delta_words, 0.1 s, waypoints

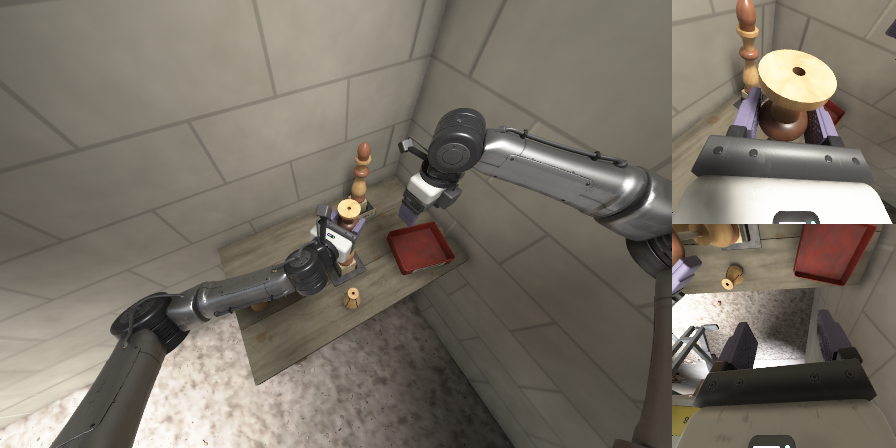R 186 398 290, 0 100 0, 81 0 58, 75. L 33 467 303, 53 18 83, 84 0 -54, 52. Base. Head -4 58. Camera 1492, 0 85 53, 100 0 0

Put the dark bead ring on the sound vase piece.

R down 1 tipaway 0 L down 9 away 1 cw 1 close 10 B500500500 E501500
